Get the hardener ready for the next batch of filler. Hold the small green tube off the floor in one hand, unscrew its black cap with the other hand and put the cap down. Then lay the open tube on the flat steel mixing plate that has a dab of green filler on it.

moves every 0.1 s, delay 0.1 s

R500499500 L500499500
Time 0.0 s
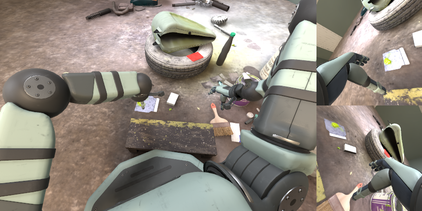C557 R567641349500600500463500593081t513490603i518589604m503590605r489590602e565529313 L474639348500600500537500407081t513510603i518411604m503411605r489410602e443552289

Rt500499500i500502500
Rt500493497i500508496m500505498r500502499
Rt500486492i500511493m500512493r500508496
Rt499483489i500517489m500516490r500512493
Rt500485488i500515489m500516488r500518487
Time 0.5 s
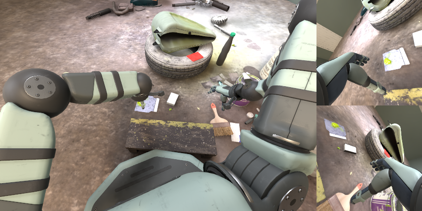C557 R567641349500600500463500593081t513481599i518596601m503597601r489594600e565529313 L474639348500600500537500407081t513510603i518411604m503411605r489410602e443552289

Ri500511491m500510492
Rm500506495
Rr500504497
hold
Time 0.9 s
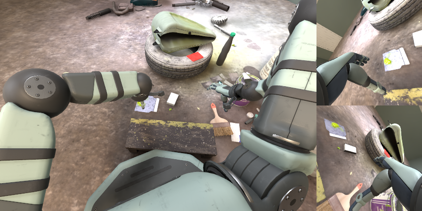C557 R567641349500600500463500593081t513469589i518609590m503610592r489610588e565529313 L474639348500600500537500407081t513510603i518411604m503411605r489410602e443552289

hold
Li501500500r500509501
Lm501500500r500536496
Li502500500m502500500r502554473
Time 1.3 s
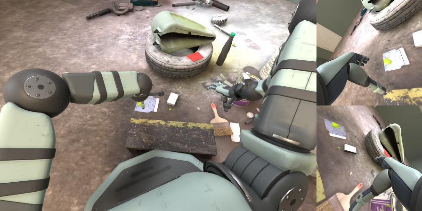C557 R567641349500600500463500593081t513469589i518610590m503611591r489611588e565529313 L474639348500600500537500407081t513510603i518411604m503411605r489415603e443552289

Lr502545457
Lr502522461
hold
hold
